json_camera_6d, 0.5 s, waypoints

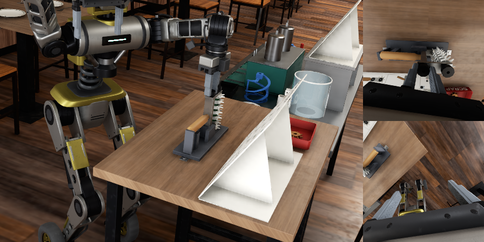R -224 -240 1351, -10 90 42, -80 19 -58, 110. L 93 -96 1581, -10 90 42, 58 -30 76, 27. Base. Camera 741, 10 -90 -42
{"right": {"position": [-0.224, -0.240, 1.351], "rotation": [0.599, 0.392, -0.699, -0.795, 0.186, -0.577], "gripper": 0.110}, "left": {"position": [0.093, -0.096, 1.581], "rotation": [-0.812, -0.316, 0.491, 0.576, -0.295, 0.762], "gripper": 0.027}, "base": [0.000, 0.000, 0.000]}

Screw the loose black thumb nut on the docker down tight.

{"right": {"position": [-0.224, -0.240, 1.351], "rotation": [0.599, 0.392, -0.699, -0.795, 0.185, -0.577], "gripper": 0.110}, "left": {"position": [0.093, -0.095, 1.581], "rotation": [-0.275, -0.430, 0.860, 0.957, -0.032, 0.290], "gripper": 0.042}, "base": [0.000, 0.000, 0.000]}
